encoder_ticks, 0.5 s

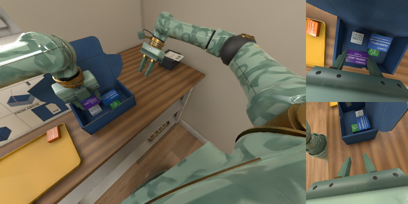R joints 97 46 -80 76 151 -100 -45, 580 -208 925, -13 59 -80, 97 23 1, 37. L joints 108 21 -91 98 123 -110 125, 523 60 915, 11 3 -99, 23 -97 0, 58. Torso joints 218. Base. Camera 185 -37 1243, 52 -30 -80, -49 -87 0
3156,2569,1134,2908,3768,907,1541,37,3280,2289,1014,3161,3453,796,3475,58,218,0,0,2048

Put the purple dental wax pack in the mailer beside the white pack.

3156,2569,1134,2908,3768,908,1541,37,3150,2288,1001,3150,3296,857,3443,54,218,0,0,2048
